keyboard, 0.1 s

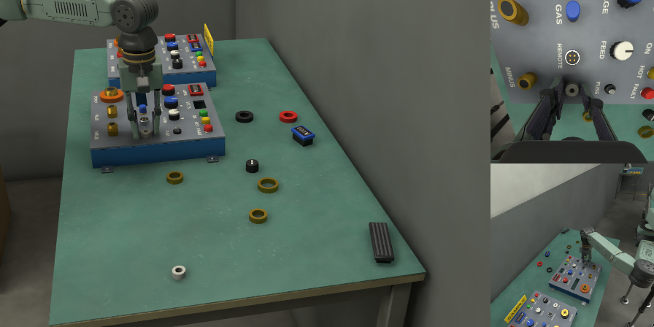R -204 593 1113, 0 100 0, 98 0 21, 29. Base. Camera 664, 0 52 85, 100 -1 0

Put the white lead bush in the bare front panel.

> z5
